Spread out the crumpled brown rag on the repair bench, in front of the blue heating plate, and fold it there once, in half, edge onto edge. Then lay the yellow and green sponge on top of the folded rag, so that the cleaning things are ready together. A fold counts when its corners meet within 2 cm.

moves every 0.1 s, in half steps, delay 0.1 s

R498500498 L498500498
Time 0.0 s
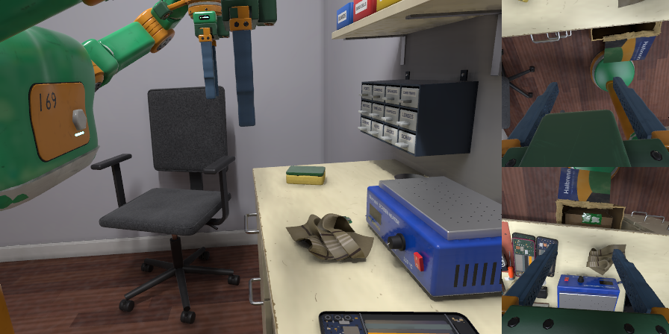C515 R499514355500600500497500600080e477477314 L482511418500600500503500400080e448474448

R498508498503506494500
R498524500506518483500e500504466
R496534501509524479500e496498454
R494534503511526478500e495498460
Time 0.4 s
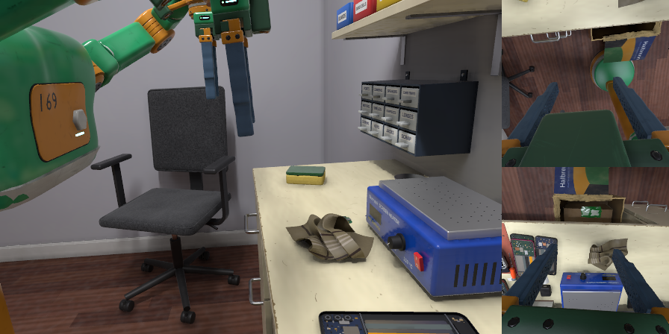C515 R499519355511599503507496600080e477477308 L482511418500600500503500400080e448474448

R497534504512526480500e496504468
R497536504512526480500
R497538506514526482500
R497538508514524482500
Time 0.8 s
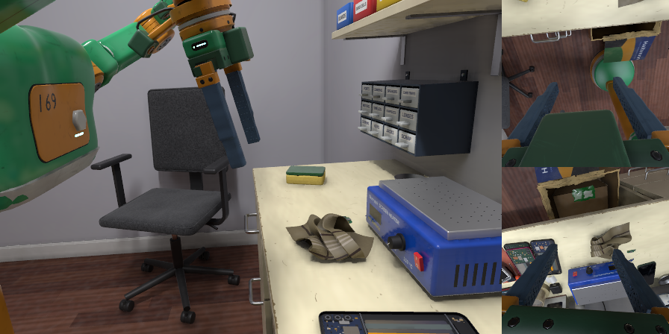C515 R499527357528596508526484595080e477479302 L482511418500600500503500400080e448475448

R497538508514524484500
R497538510516526484500
R498540512518526484500e508528501
R498540512518526486500e509532507
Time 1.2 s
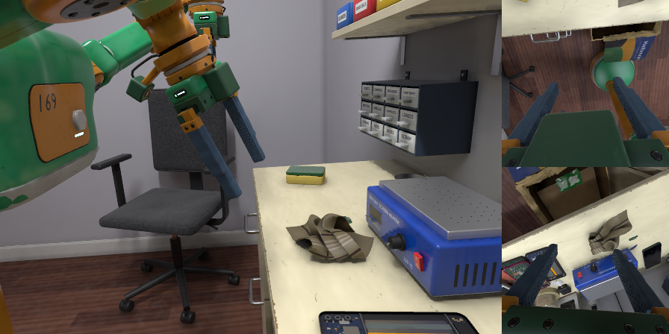C515 R499536359543590512540469586080e478484302 L482511418500600500503500400080e448474448

R500540512519526487500
R500544514521524487500
R498544518521524489500
R499544520523524489500
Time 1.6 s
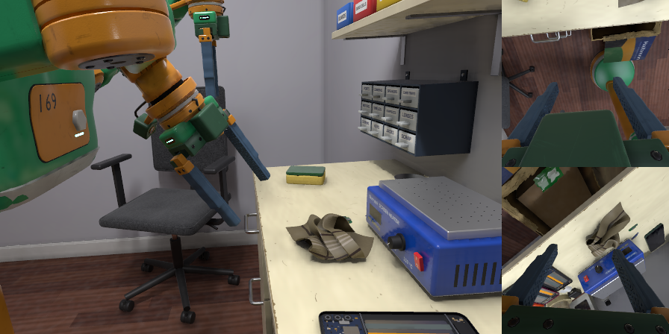C515 R499546363554583516552453571080e480492305 L482511418500600500503500400080e448475448

R499542524523524489500e503568524
R500540528523522489500e497584525
R500544532525522489500e489586526
R501544536525522489500e479590527
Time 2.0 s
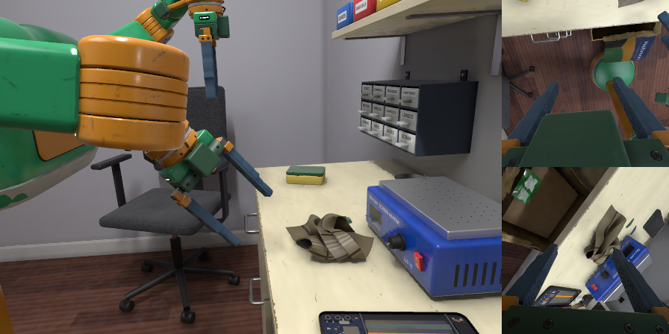C515 R499556370564575519558437551080e479508311 L482511418500600500503500400080e448474448

R501544538527522488500e465598527
R499542538527520488500e453598524
R499540538525520491500e445588523
R499540538525518491500e438576522
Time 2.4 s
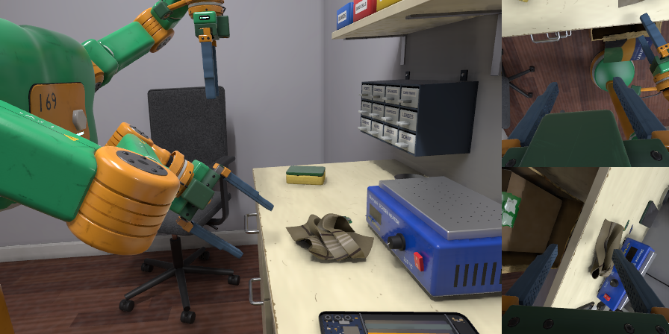C515 R499565379573565521560425527080e470529318 L482511418500600500503500400080e448474448

R497530527519512493500e451554514
R497512508508504497500e478522503
hold
hold
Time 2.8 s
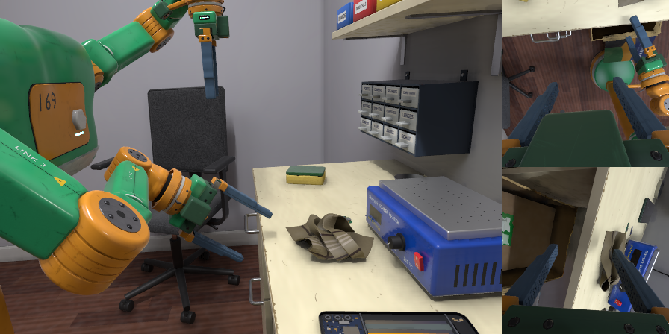C515 R499569383576561522559421518080e463536320 L482511418500600500503500400080e448474448

hold
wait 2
R497500496
hold
hold
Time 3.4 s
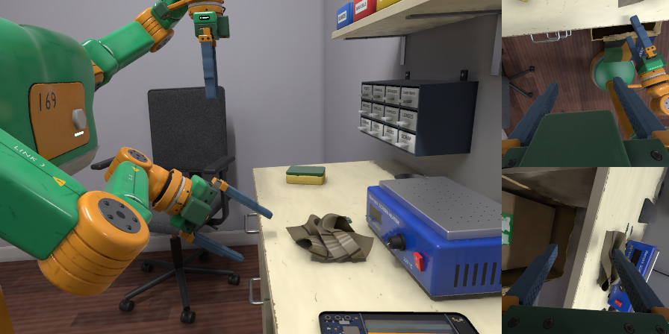C515 R499569382576561522559421518080e463536319 L482511418500600500503500400080e448474448

R496498499498498498500
R489484495489490495500e498502500
R483472492475480493500e498502500
R487480494452460486500e496504503
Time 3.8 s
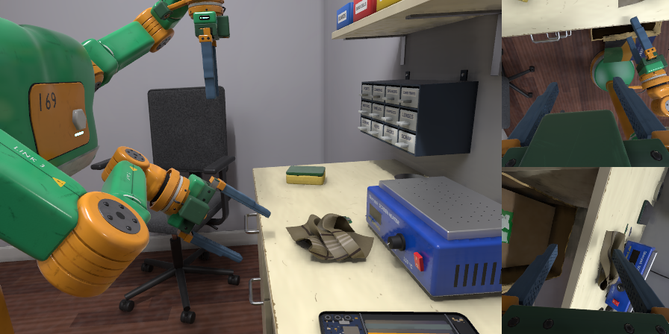C515 R498567382576561523556421526080e463536319 L482511418500600500503500400080e448474448

R494492499431444479500e506494503
R498500500422438476500e525474505
R500500498420434476500
R500500498422436478500
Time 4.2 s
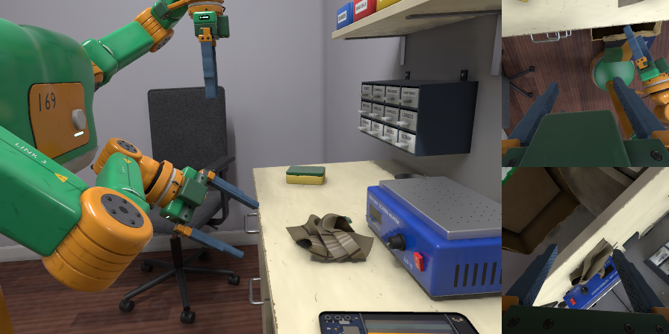C515 R497565382576561523521444580080e467531320 L482511418500600500503500400080e448474448

R498500498420436476500e534452514
R498498498420436476500
R498498498420436478500
R498500498420436478500e523446521
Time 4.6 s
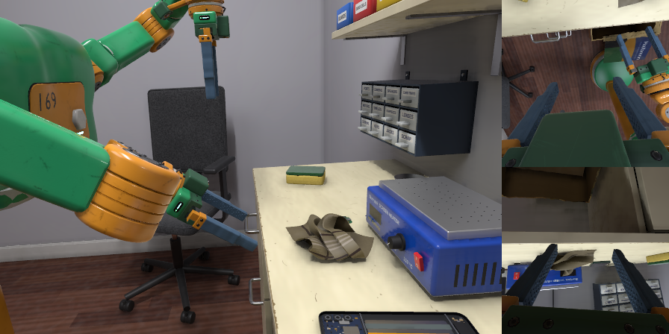C515 R497565382576561524469502595080e474521323 L482511418500600500503500400080e448474448

R500500498420436478500
R500500498420436478500
R498500498422436478500
R498498498422436478500
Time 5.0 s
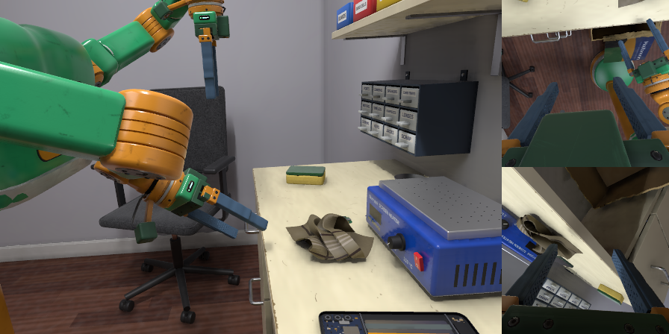C515 R497565382575562524436558551080e477510328 L482511418500600500503500400080e448474448

R498498498420436476500e501466522
R498500498420438476500e499490510
R498500498420436476500e500498502
R498500498422436478500e500500500
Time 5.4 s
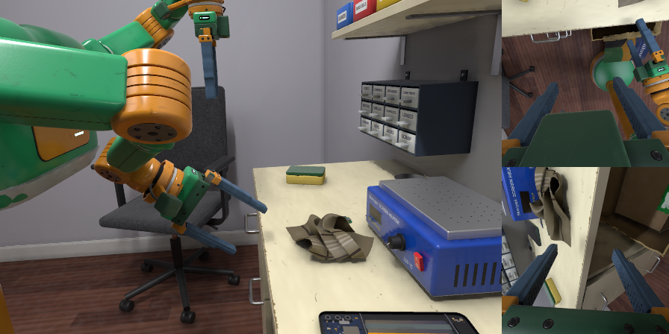C515 R497565382575562522443578475080e477505331 L482511418500600500503500400080e448474448

R498500498422436478500e500504498
R500500498422436476500e500500500
R500500498422434476500e500500500
R498498500420434476500e500502500
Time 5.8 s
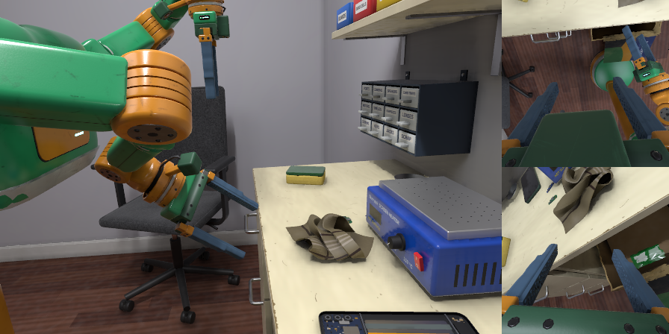C515 R497565382575562522484549414080e477505331 L482511418500600500503500400080e448474448

R498498498422436476500e499498504
R498500498422436476500e500500500
R498500498420434476500e500504498
R500500498420436476500e500500500
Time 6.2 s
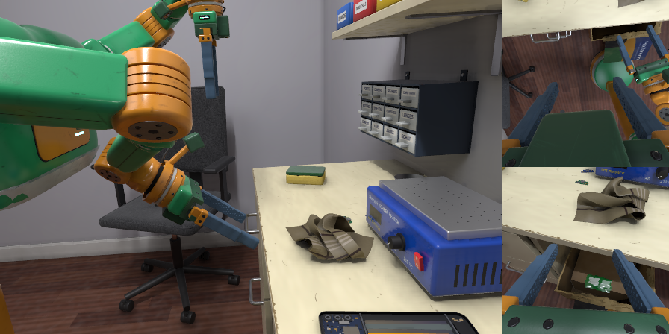C515 R496565382575562522535490407080e477505331 L482511418500600500503500400080e448474448

R500500498420434476500e500500500
R498498498422434478500e501504494
R498498498420434478500e501500496
R498500498420434476500e499498504
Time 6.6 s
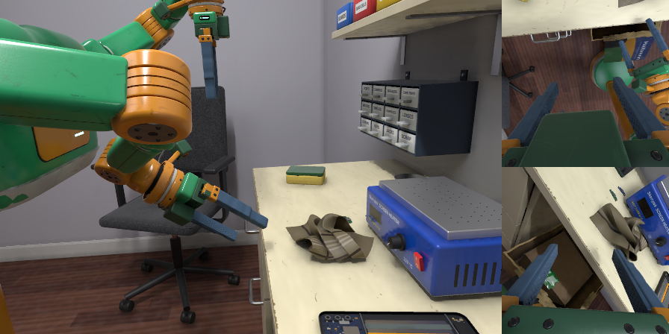C515 R497565382576562522564437457080e477505331 L482511418500600500503500400080e448474448

R498500498428440477500e499498504
R498498498456464486500
R500500498485488496500
hold
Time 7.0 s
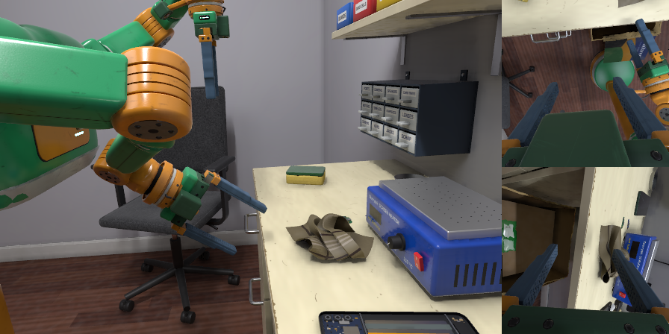C515 R497565382576561522560421511080e477504332 L482511418500600500503500400080e448474448

hold
R506516503498498500500
R517532506494496499500e496524499
R525536507494494499500e495532495
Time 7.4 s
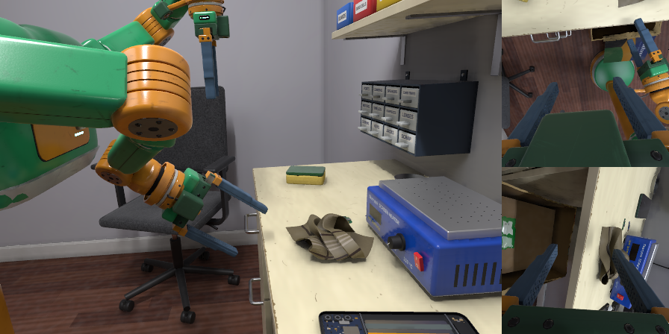C515 R498568382576561522560421513080e477507332 L482511418500600500503500400080e448474448

R531532506496494499500e497524492
R536526509
R536522509
R534516510
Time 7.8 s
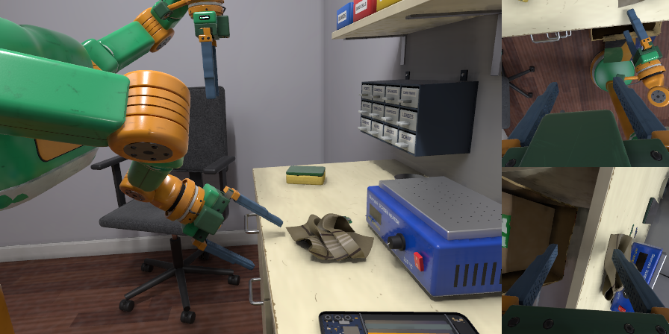C515 R506575384576561522559421517080e476511331 L482511418500600500503500400080e448474448

R531508508
R519502504
hold
hold
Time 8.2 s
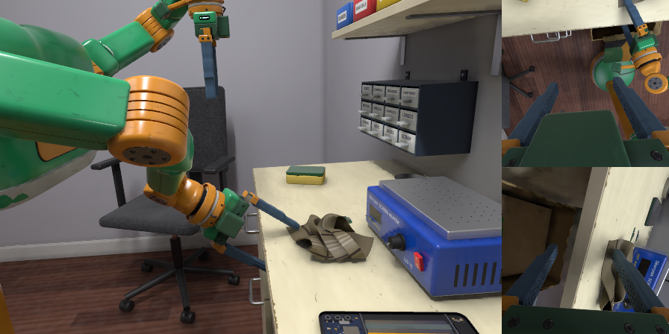C515 R511577386576562523559421517080e476511332 L482511418500600500503500400080e448474448

R500500498
R500504498
R496506499500500498500
R486506498
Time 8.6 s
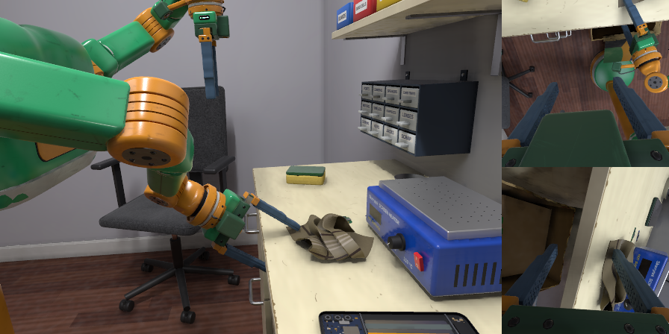C515 R511577386576561523558421517080e475512332 L482511418500600500503500400080e448474448

R477504497500500498500
R469504498501500496500
R467502498503500494480
R469494494502500488500
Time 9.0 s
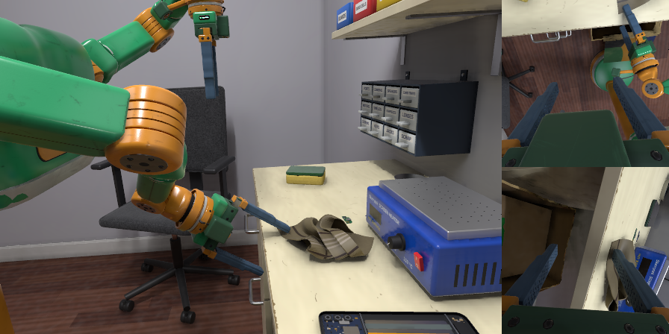C515 R506578386578558523555418516077e474514333 L482511418500600500503500400080e448474448

R473488491504500483460
R478492489506500483475
R482498488504500487500
R491500491501500492500
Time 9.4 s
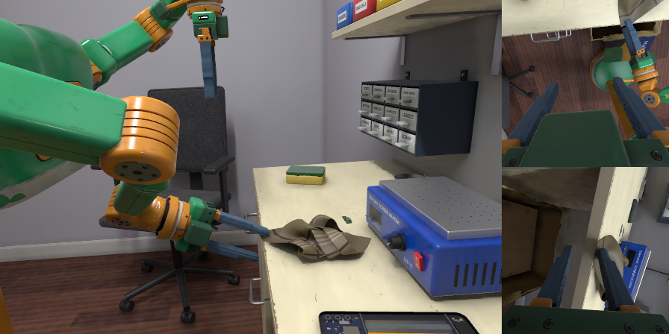C515 R501574384586544526542410513036e472517335 L482511418500600500503500400080e448474448

hold
hold
hold
hold
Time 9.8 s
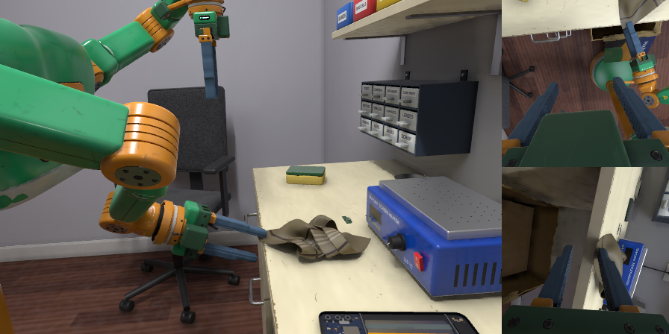C515 R501574384587543526541410513036e472517335 L482511418500600500503500400080e448474448

R498490500502502500477
R496480501502502498463e503498494
R496478499e503502492
R496486497e503504492
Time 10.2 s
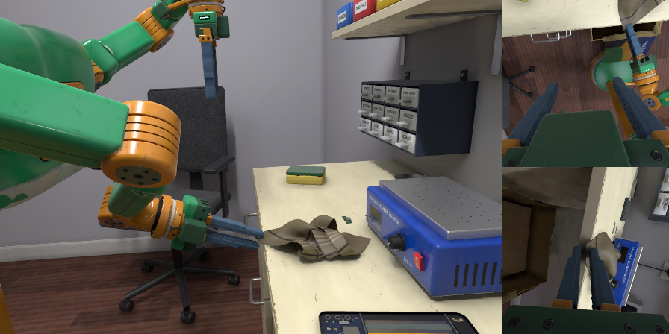C515 R500570384587541525540409512002e472517334 L482511418500600500503500400080e448474448

R500498498500500500500
hold
R498502498
hold
hold
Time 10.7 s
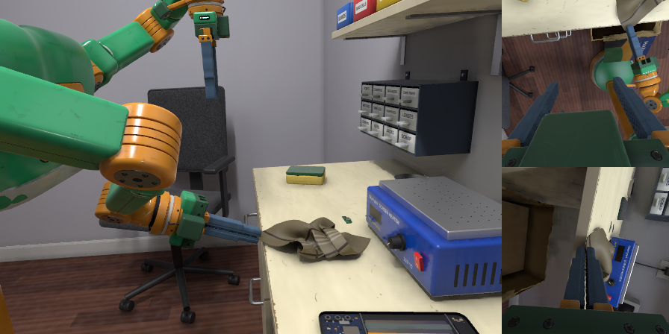C515 R500569384588541525539409511002e472517334 L482511418500600500503500400080e448474448

hold
R508474497503498508500e515482478
R516446496506496515500
R523426491509496519500
R525418489513498519500
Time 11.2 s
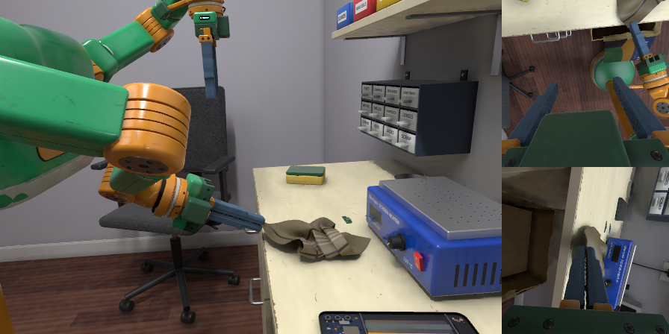C515 R503559383582549529549413509002e478509326 L482511418500600500503500400080e448474448

R524416487520502517500
R526420484524506517500
R528424480527510519500
R525428477531510518500
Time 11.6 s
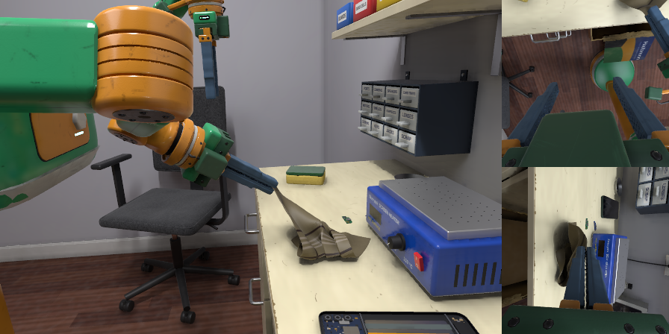C515 R509542380575556535562422493002e481497312 L482511418500600500503500400080e448474448

R523432475530510516500
R521434475528512516500e491484445
R523434477527512519500
R525432475527512519500
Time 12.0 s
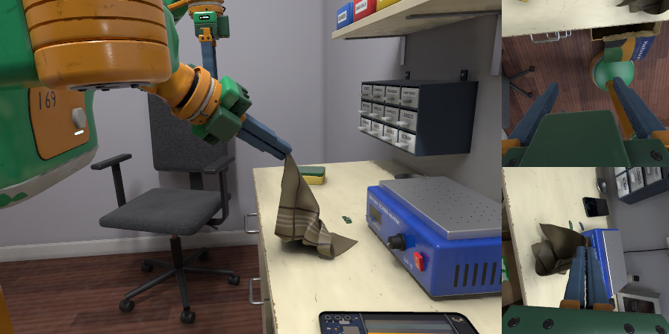C515 R514527375570558542571435473002e479492299 L482511418500600500503500400080e448474449

R523432475527512521500
R521432473525512521500
R520432471523512521500
R520436471523512523500
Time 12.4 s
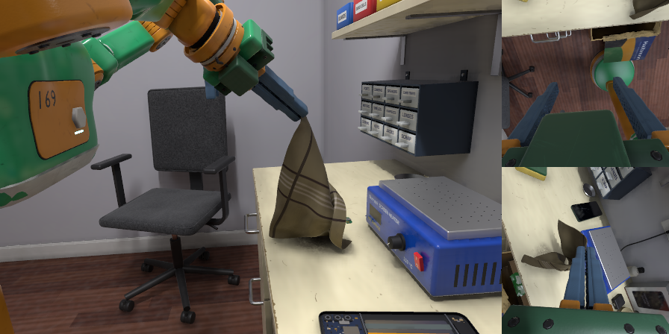C515 R519512369563561547577454456002e475486291 L482511418500600500503500400080e448474449

R519436473523512523500
R517438476521512523500
R513446476519510522500
R508456481514508516500
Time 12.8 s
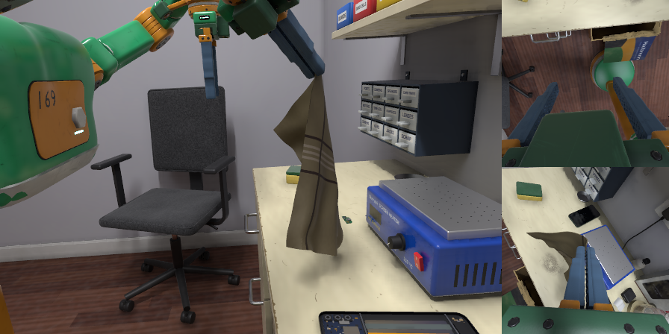C515 R523499364555564553580478444002e473482289 L482511418500600500503500400080e448474449

R503474490509506509500
R499492496
hold
hold
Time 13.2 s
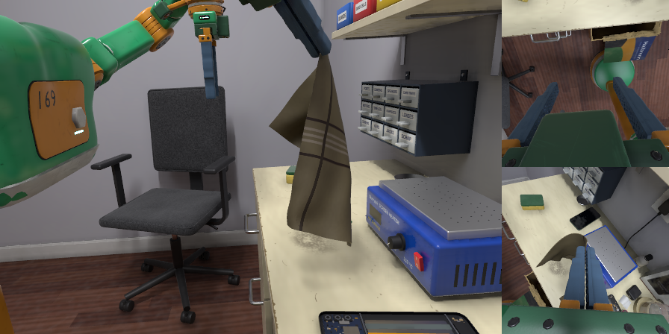C515 R524495363554564554579483441002e473481289 L482511418500600500503500400080e448474449

hold
hold
hold
hold
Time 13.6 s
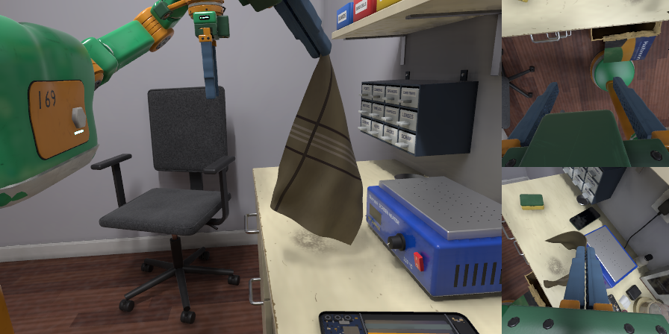C515 R524495363554564554579483441002e473481289 L482511418500600500503500400080e448474449

hold
hold
hold
hold
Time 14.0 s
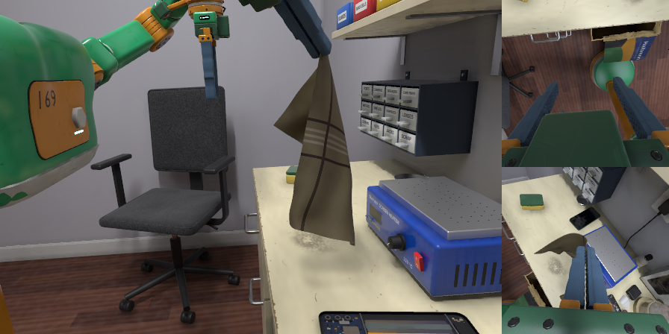C515 R524495363554564554579483441002e473481290 L482511418500600500503500400080e448474449

hold
hold
hold
hold
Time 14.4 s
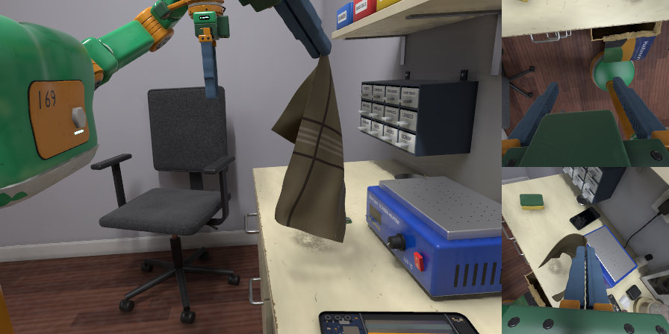C515 R524495363554564554579483441002e473481290 L482511418500600500503500400080e448474449

hold
hold
hold
hold
